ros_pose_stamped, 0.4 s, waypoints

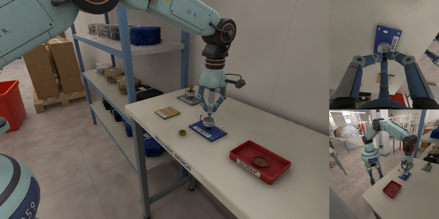R 610 202 90, -1 1 -100, -99 -12 1, 9, tips 0 -12 146, 12 7 146, -11 6 146. Base. Camera 370 -346 390, 13 88 -46, 99 -16 -3
pose: {position: {x: 0.6101, y: 0.2016, z: 0.0896}, orientation: {x: 0.747, y: -0.665, z: -0.005, w: 0.000}}
gripper: {position: 0.0094}
thumb: {thumb_x: 0.0000, thumb_y: -0.0121, thumb_z: 0.1460}
index: {index_x: 0.0115, index_y: 0.0067, index_z: 0.1460}
middle: {middle_x: -0.0110, middle_y: 0.0064, middle_z: 0.1460}
base: {forward: 0.0000, left: 0.0000, turn_left: 0.000}

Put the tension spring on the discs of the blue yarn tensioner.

pose: {position: {x: 0.6101, y: 0.2017, z: 0.0633}, orientation: {x: 0.747, y: -0.665, z: -0.005, w: 0.000}}
gripper: {position: 0.0000}
thumb: {thumb_x: 0.0000, thumb_y: -0.0081, thumb_z: 0.1450}
index: {index_x: 0.0075, index_y: 0.0037, index_z: 0.1440}
middle: {middle_x: -0.0070, middle_y: 0.0034, middle_z: 0.1440}
